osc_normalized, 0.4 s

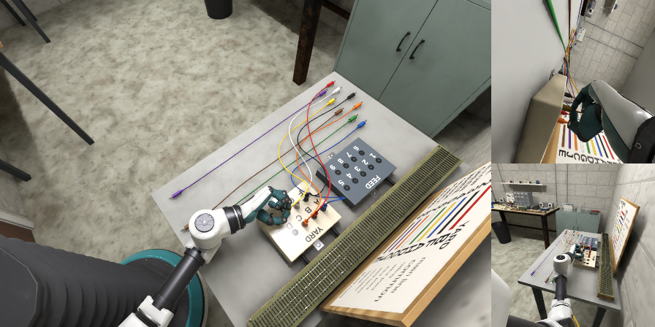R 506 -461 68, 20 -94 -28, 98 17 14, 0, tips 16 39 106, 19 53 108, 6 45 63, -10 43 56, -22 42 51. Base. Camera 292 -471 694, 40 25 -88, 45 -89 -5

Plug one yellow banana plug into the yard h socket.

[0.006, 0.001, 0.020, 0.000, 0.000, 0.000, 1.00, -0.002, -0.002, 0.004, -0.005, 0.007, 0.003, 0.000, 0.000, 0.000, 0.000, 0.000, 0.000, 0.000, 0.000, 0.000, 0.000, 0.000, 0.000]
